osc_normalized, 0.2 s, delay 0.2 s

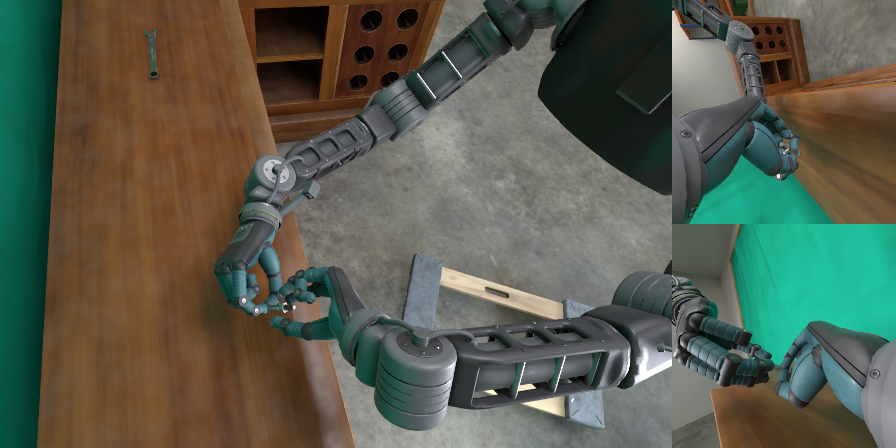R 736 -96 1056, 26 87 -41, 82 3 58, 0, tips 18 35 106, 20 50 107, 6 45 63, -10 43 56. L 709 -82 1079, 59 -60 -55, 79 56 24, 30, tips 15 -24 124, 24 -69 125, 7 -70 125, -10 -40 66. Base. Camera 827 66 1629, -40 -33 -85, -78 62 13

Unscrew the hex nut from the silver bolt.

[0.000, 0.000, 0.000, 0.000, 0.000, 0.000, 1.00, 0.000, 0.000, 0.000, 0.000, 0.000, 0.000, 0.000, 0.000, 0.000, 0.000, 0.000, 0.000, 0.004, 0.000, 0.005, 0.385, -0.395, -0.380, 0.37, 0.000, 0.000, 0.000, 0.000, 0.000, 0.000, 0.000, 0.000, 0.000, 0.000, 0.000, 0.000, 0.000, 0.000, 0.000]
